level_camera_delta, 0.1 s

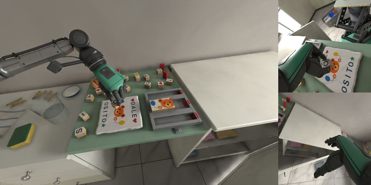R 452 64 32, 0 100 0, 24 0 97, 96, tips 15 -12 123, 21 106 124, 4 106 125, -13 107 122, -28 104 102. L -110 292 256, -2 100 0, -81 -1 58, 10, tips 15 -27 124, 16 -60 125, 6 -44 68, -10 -40 60, -21 -40 54. Base. Head 15 28. Camera 376, -5 70 72, 100 7 0

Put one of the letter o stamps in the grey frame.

R500500500500500500500 L566500478500464498490t501484496i502514495m500500498r500499498l500499498 B500500500
